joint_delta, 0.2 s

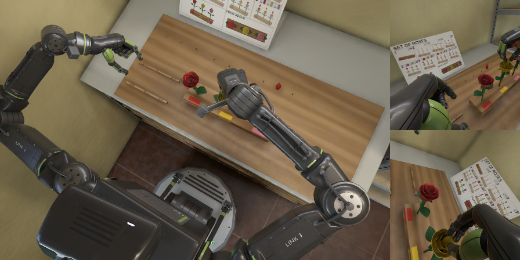R joints 100 29 -86 103 80 -65 34, 481 9 230, 1 0 -100, 71 71 0, 7, tips 15 33 124, 24 57 126, 6 54 125, -10 43 56, -22 42 51. L joints 75 88 -59 107 121 -62 9, 418 316 269, -11 -52 -85, -95 30 -7, 31, tips 15 -15 125, 15 -79 126, 6 -44 74, -10 -40 66, -22 -39 59. Torso joints 380. Base. Camera 231 -142 1017, 12 22 -97, 49 -86 -14

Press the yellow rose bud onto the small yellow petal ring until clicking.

R496501499496498503495493t501511497i498492497m500497499r500500500l500500500 Lt500500500i500500500m500500500r500500500l500500500 B500500500
